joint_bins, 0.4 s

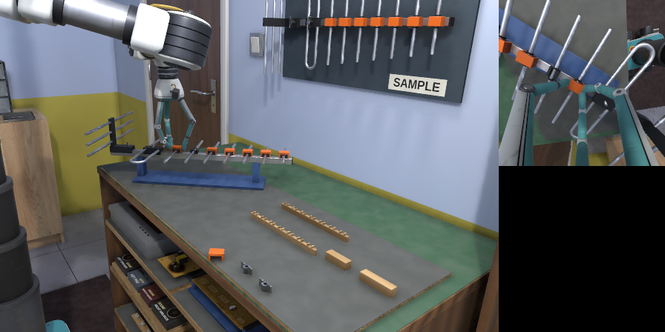R joints 73 32 -91 115 71 -88 -52, 491 -39 117, 2 0 -100, -72 69 -1, 17, tips 0 -33 201, 5 4 199, -5 4 199. Torso joints 485. Base. Camera -57 -1120 453, 58 75 -32, 79 -61 2

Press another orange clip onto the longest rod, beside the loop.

126 127 127 124 126 130 126 4 128 114 131 137 141 134 119 141 134 128 128 128 128
